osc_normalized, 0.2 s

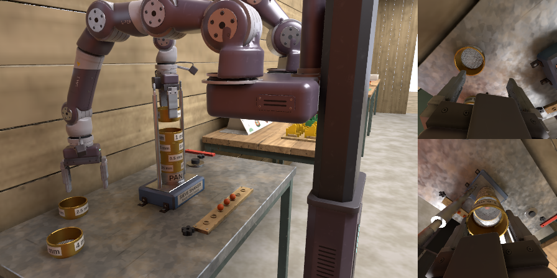R 382 0 1054, 0 0 -100, 81 -58 0, 81. L 520 233 857, -2 -1 -100, -75 -66 2, 94. Base. Camera -226 785 1210, 49 -84 -24, -87 -50 -2

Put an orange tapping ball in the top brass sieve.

[0.000, 0.000, 0.000, 0.000, 0.000, 0.000, -0.47, 0.188, 0.077, -0.095, 0.011, -0.005, -0.109, -1.00, 0.000, 0.000, 0.000]
